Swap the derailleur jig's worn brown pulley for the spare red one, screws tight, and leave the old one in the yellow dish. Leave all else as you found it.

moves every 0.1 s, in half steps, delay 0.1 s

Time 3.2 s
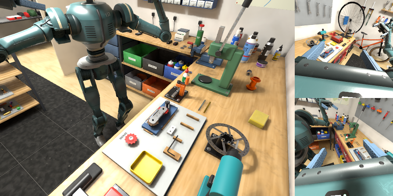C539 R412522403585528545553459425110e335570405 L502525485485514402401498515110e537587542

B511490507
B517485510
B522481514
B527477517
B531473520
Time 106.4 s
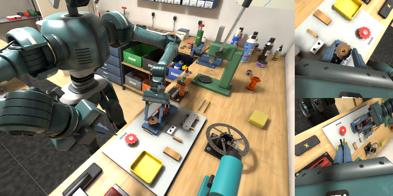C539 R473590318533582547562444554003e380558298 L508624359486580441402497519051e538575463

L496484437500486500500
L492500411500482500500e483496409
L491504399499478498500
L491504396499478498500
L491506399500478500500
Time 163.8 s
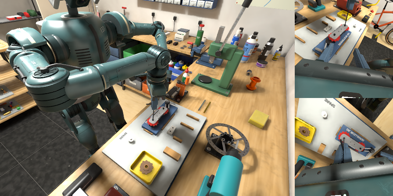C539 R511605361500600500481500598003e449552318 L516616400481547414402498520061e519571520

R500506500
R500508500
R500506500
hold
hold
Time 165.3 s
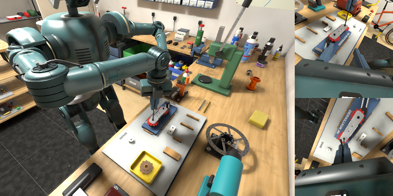C539 R511606362500600500600500508003e449550318 L516616400481547414402498520061e519571520

R502502499500610500500
R502502499500610500500
R502502499500610500500
R500502500499610498500
R500502500499610498500
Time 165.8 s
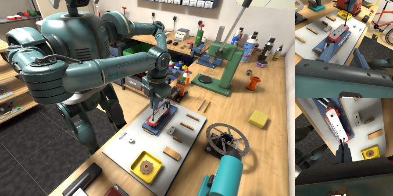C539 R511606362500600500558500418003e449547318 L516616400481547414402498520061e519571519

R500502500500610500500
R502502499500610500500e501486504
R500502500500610500500
R500502500500610500500
R500502500500610500500
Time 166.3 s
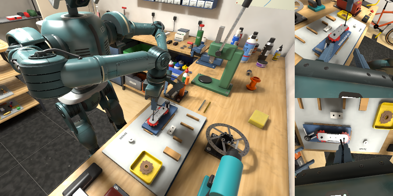C539 R511606361500600500459500409003e449544319 L516616400481547414402498520061e519571519

R500502500500610500500
R500502500500610500500e498482504
R500502500502610499500
R500502500502610499500
R500502500500610500500
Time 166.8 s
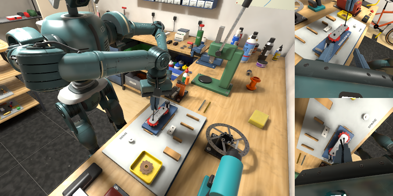C539 R511606361500600500401500489003e449541320 L516616400481547414402498520061e519571519

R500502500500602500500
R500502500500564500500
hold
hold
hold
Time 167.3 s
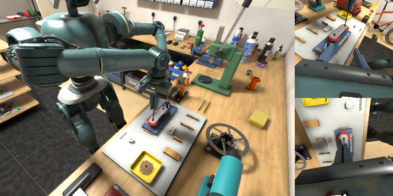C539 R511606361500600500411500546003e448538321 L516616400481547414402498520061e519571519

R501502502500538500500
R501502502500568500500e500468514
R501500502502550499500
hold
R501500502500502500500
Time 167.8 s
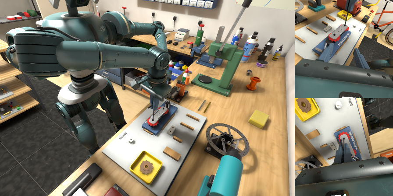C539 R510606361500600500432500573003e448534323 L516616400481547414402498520061e519571519

hold
hold
R500494500
R500486500502492499500
R500486500502450499500
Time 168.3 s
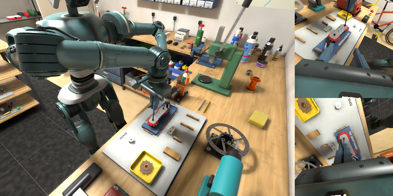C539 R511606361500600499431500573003e449534323 L516616400481547414402498520061e519571519

R500496500500406500500
R502502499498388501500e502514496
R502502499498384501500
R500500500500382500500
R499500498500382500500
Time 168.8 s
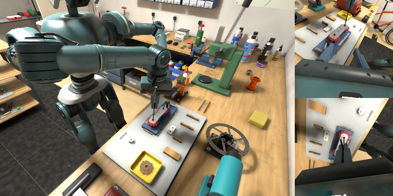C539 R511605361500600500400500491003e448536321 L516616400481547414402498520061e519571519

R500500500500382500500
R500500500498382501500
R500500500500382500500
R500500500500382500500
R500500500500382500500
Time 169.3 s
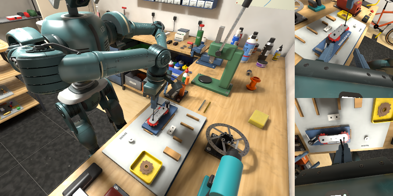C539 R511604361500600500464500407003e448542319 L516616400481547414402498520061e519571519

R501500502500382500500
R500502500498384501500e503508501
R500500500498382501500
R500498500500382500500
R500500500501382502500
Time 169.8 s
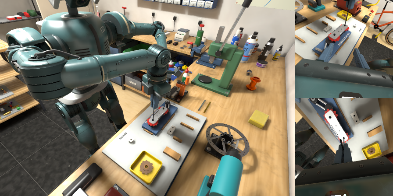C539 R511604362500600499568500427003e449545319 L516616400481547414402498520061e519571519

R500502500500382500500
R500502500500382500500
R498500501500382500500
R498500501498382501500e500502500
R500500500498382501500
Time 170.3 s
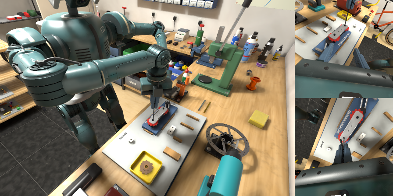C539 R511605362500600500596500528003e449549318 L516616400481547414402498520061e519571520

R500498500500382500500
R500500500501382502500
R499502498498390501500
R500506500500432500500
R500508500500476500500
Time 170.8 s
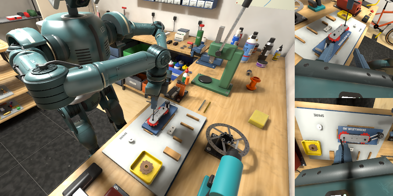C539 R510605361500600500524500597003e449551318 L516616400481547414402498520061e519571520

R500508500
R500508500
hold
R500502500
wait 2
R500502500500546500500
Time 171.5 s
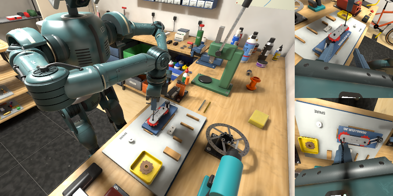C539 R510606361500600500520500598003e449552318 L516616400481547414402498520061e519571520

R500504500500584500500
R500504500500562500500
hold
hold
R500504500500500500500
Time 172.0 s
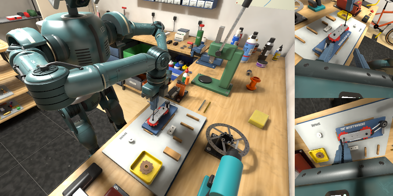C539 R510606362500600500557500582003e449551318 L516616400481547414402498520061e519571520

hold
R500504500500504500500
R500504500500528500500e501492502
R500504500500554500500
R500504500500566500500
R500504500500564500500
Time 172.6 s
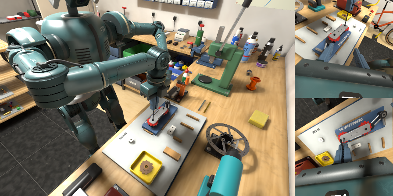C539 R510606362500600499577500563003e449550318 L516616400481547414402498520061e519571519

R500504500500542500500
hold
hold
hold
R500504500502528499500
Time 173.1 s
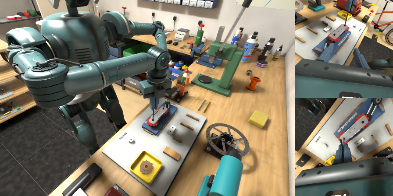C539 R510606362500600499591500542003e449550318 L516616400481547414402498520061e519571519

R500504500502558499500
R500502500500568500500
R500502500500564500500
R500502500500540500500
hold
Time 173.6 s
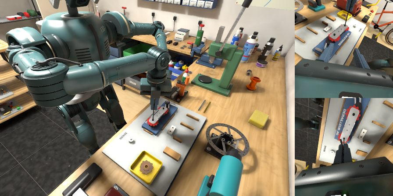C539 R511606362500600500600500494003e449549318 L516616400481547414402498520061e519571519

R500502500500502500500
hold
R500502500500504500500
R502502499500528500500
R502502499500554500500
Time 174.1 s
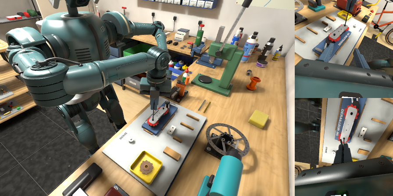C539 R510606362500600500599500487003e449549318 L516616400481547414402498520061e519571519

R500502500500566500500e498490501
R500502500500564500500
R500502500500540500500
R500502500500514500500
hold
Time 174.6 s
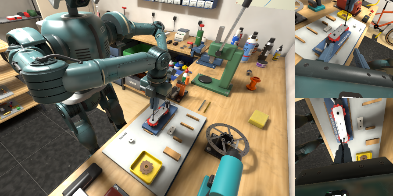C539 R511606362500600500582500443003e449547318 L516616400481547414402498520061e519571520

hold
R500502500500528500500
R500502500500558500500
R502502499500568500500
R502502499500562500500
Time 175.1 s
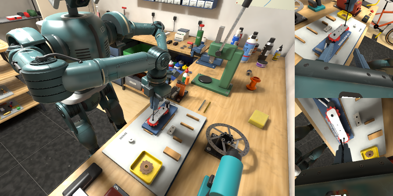C539 R511606362500600500563500422003e449547318 L516616400481547414402498520061e519571520

R500502500500540500500
R500502500
hold
hold
R500502500500528500500
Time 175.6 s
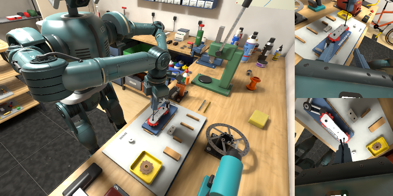C539 R511606362500600500542500409003e449546319 L516616400481547414402498520061e519571520

R500502500500558500500
R500502500500568500500
R500502500500564500500
R500502500500540500500
R500502500500514500500
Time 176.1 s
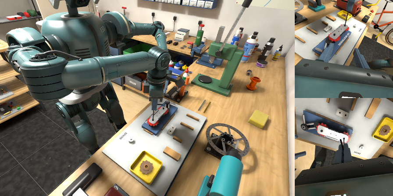C539 R511606362500600500494500400003e449545319 L516616400481547414402498520061e519571520

hold
R500502500500500500500
hold
R500502500500504500500
R500502500500528500500e498490501
R500502500500554500500
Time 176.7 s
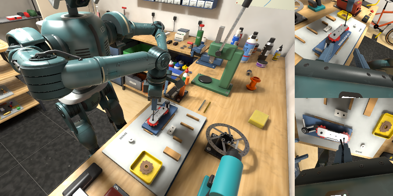C539 R511606362500600500486500401003e449545319 L516616400481547414402498520061e519571520

R500502500500566500500
R500502500500564500500
R500502500500540500500
hold
hold
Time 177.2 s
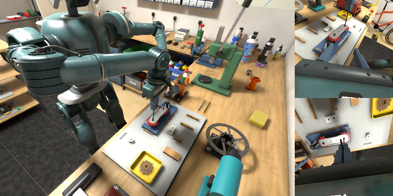C539 R511606361500600500443500418003e449543319 L516616400481547414402498520061e519571519

R500502500500538500500
R500502500500576500500
R500502500500590500500
R500502500500592500500
R500502500500592500500
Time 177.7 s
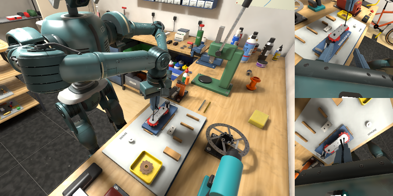C539 R511606361500600500409500460003e449541320 L516616400481547414402498520061e519571519

R500502500500590500500e499482506
R500502500500590500500
R500500500500586500500
R500494500500554500500
R500486500500510500500
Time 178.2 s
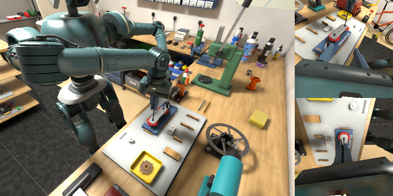C539 R511607361500600500408500539003e449538321 L516616400481547414402498520061e519571519

R501486502500454500500
R500496500500406500500
R500502500500386500500
R500500500500384500500
R500500500500382500500
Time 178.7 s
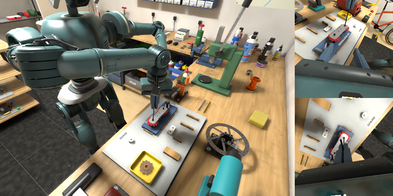C539 R511605361500600500403500474003e448539320 L516616400481547414402498520061e519571519

R502500499500382500500
R500500500500382500500
R500500500500382500500
R500500500500382500500
R500500500500382500500e499504498
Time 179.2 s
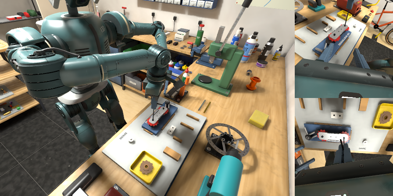C539 R511605361500600500481500402003e449544319 L516616400481547414402498520061e519571519

R500500500500382500500
R500500500498382501500
R500500500500382500500
R499500503500382500500
R500500500500382500500
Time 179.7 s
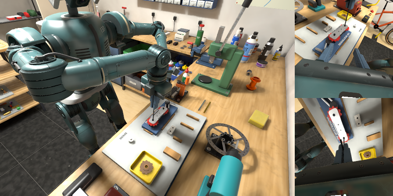C539 R511605362500600500579500439003e449546318 L516616400481547414402498520061e519571519

R500500500500382500500
R500500500500382500500
R500502500498382501500
R500500500498382501500
R498500501500382500500
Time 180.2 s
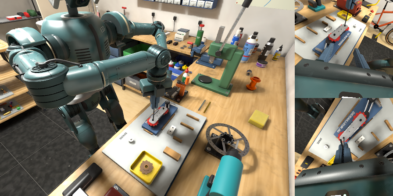C539 R511605362500600500590500544003e449550318 L516616400481547414402498520061e519571519

R499500498501382502500
R499500498498382501500e500500500
R500500500500382500500
R501500502500390500500
R500504500500432500500
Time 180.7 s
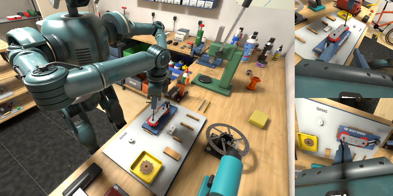C539 R511605362500600500501500600003e449551318 L516616400481547414402498520061e519571519

R500508500500476500500
R500510500
R500510500
hold
hold
R500502500
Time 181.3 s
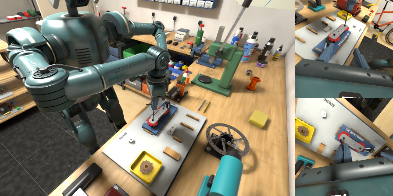C539 R511606362500600500481500598003e449553317 L516616400481547414402498520061e519571519

R500498500
hold
R499498498
R499500498
R500504500
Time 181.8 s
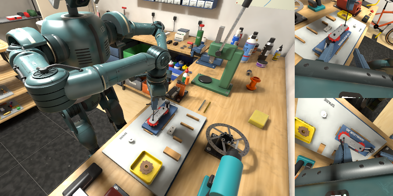C539 R510605361500600500481500598003e449552317 L516616400481547414402498520061e519571519

R500506500
R500508500
hold
hold
R500502500500548500500
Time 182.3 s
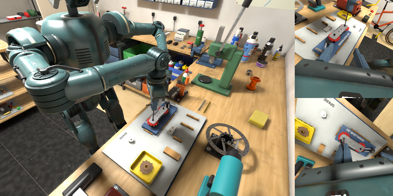C539 R510606361500600500481500598003e449553317 L516616400481547414402498520061e519571519

R500504500500598500500
R500504500500616500500
R500504500500618500500e502490503
R500504500500620500500
R500504500500618500500
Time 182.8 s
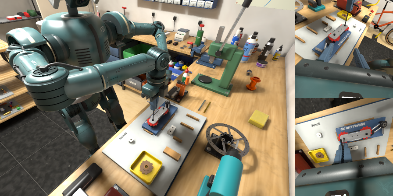C539 R510606361500600500566500575003e449552318 L516616400481547414402498520061e519571519

R500504500500618500500
R502504499500618500500
R502504499500620500500
R502504499500620500500
R500504500499618498500e498486501
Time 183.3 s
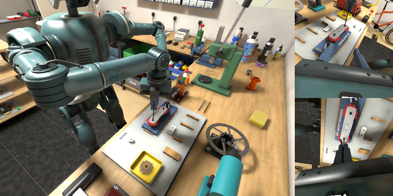C539 R511606362500600500597500475003e449550318 L516616400481547414402498520061e519571520

R500504500499618498500
R502504499500620500500
R501504497500620500500
R499504498500618500500
R499504498500618500500
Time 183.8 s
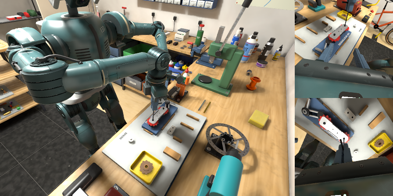C539 R511607362500600500521500402003e449547318 L516616400481547414402498520061e519571520

R499504498500618500500e499484503
R499504498500618500500
R500502500498618501500
R500502500498618501500
R500502500500618500500
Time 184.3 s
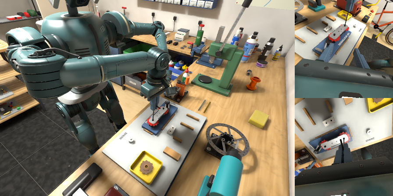C539 R511607361500600500422500438003e449544319 L516616400481547414402498520061e519571519

R499502498500610500500
R499502498500570500500
hold
hold
R500502500500502500500
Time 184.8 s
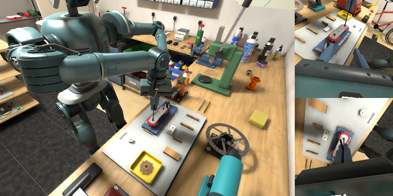C539 R511607361500600500400500496003e449542319 L516616400481547414402498520061e519571519

hold
R500502500500504500500
R500502500500524500500
R500502500500542500500
R500502500500532500500
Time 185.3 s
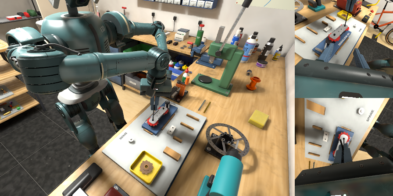C539 R510607361500600500400500508003e449542319 L516616400481547414402498520061e519571519

hold
hold
R500502500500524500500e501490504
R500502500500544500500
R500502500500534500500
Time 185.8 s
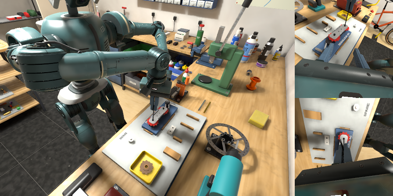C539 R510607361500600500404500528003e449540320 L516616400481547414402498520061e519571519

hold
hold
R500502500499526498500
R500502500499544498500
R500502500500534500500
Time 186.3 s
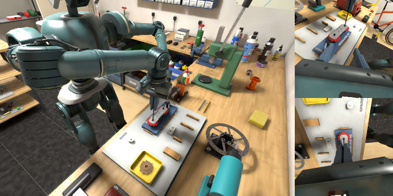C539 R510607361500600500412500547003e449539320 L516616400481547414402498520061e519571519

hold
hold
R500502500501526497500
R500502500501546497500e498484504
R502502499499536498500
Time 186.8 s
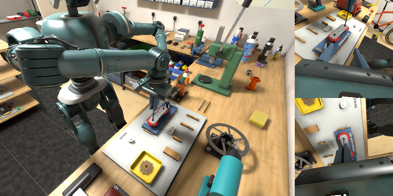C539 R510607361500600500423500564003e449539321 L516616400481547414402498520061e519571519

hold
hold
R500502500499494498500
R500502500499484498500
R500502500499478498500
